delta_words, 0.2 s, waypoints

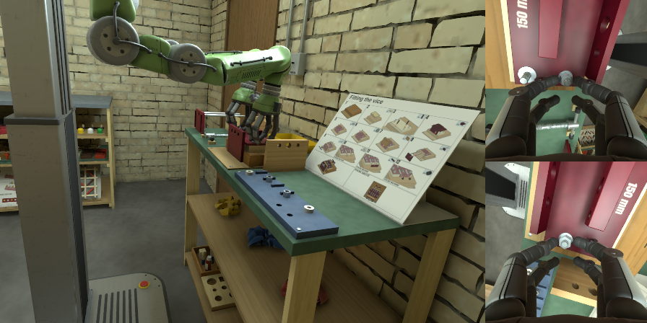R 75 209 966, -13 99 2, 78 9 62, 22, tips 18 -20 146, 18 19 147, -18 19 146, -18 -19 146. L -3 205 1146, -18 98 -10, -87 -20 -46, 21, tips 18 18 146, 18 -18 146, -18 -18 146, -18 17 147. Base. Camera 1153, 2 29 96, 100 -8 0

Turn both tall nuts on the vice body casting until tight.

R left 1i500500500m500499500r500500500 L down 2 tipaway 0 open 1t500500500i500500500m500500500r500501500 B500500501
